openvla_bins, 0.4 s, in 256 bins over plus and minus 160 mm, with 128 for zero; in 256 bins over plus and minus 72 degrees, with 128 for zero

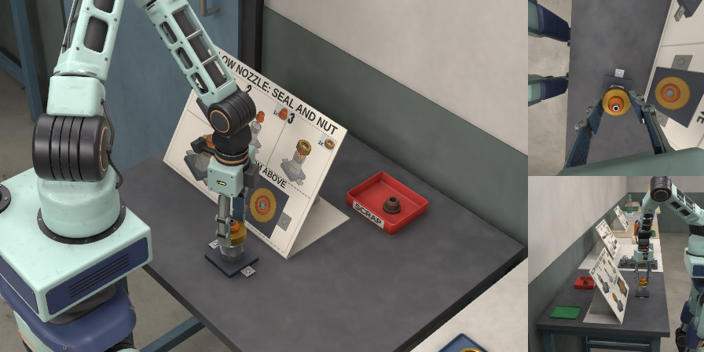R -65 101 1763, -3 77 64, 38 -59 72, 57. Base. Camera 2111, 3 -76 -65

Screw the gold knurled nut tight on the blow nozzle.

128 128 128 128 128 129 133 128 128 128
